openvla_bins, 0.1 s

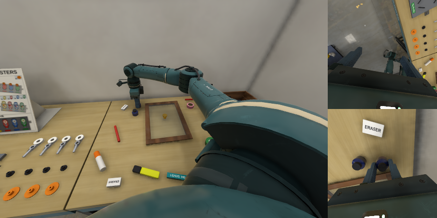R -161 -32 678, 0 77 64, -12 -63 76, 34. L -594 192 1, 0 77 63, 54 -53 65, 110. Base. Head -45 39. Camera 436, 0 -77 -64

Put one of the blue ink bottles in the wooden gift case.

148 121 122 128 128 128 66 128 128 128 128 128 128 255 128 128 128 128 128
